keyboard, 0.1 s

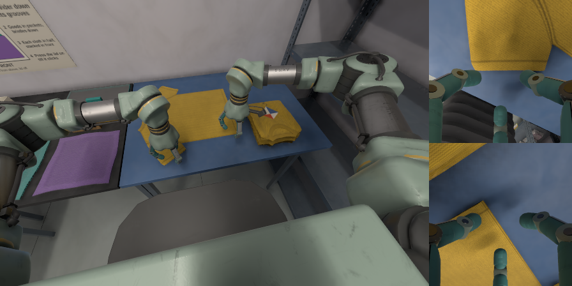R 81 499 427, 0 100 0, -75 0 -67, 53, tips 0 -35 147, 30 17 147, -30 17 147. L -160 500 302, 0 100 0, 28 0 96, 53, tips 0 35 147, 30 -17 146, -30 -17 146. Base. Head -12 54. Camera 551, 0 82 58, 100 0 0

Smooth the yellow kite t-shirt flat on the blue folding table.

R> f3 x1 L> f3 w1
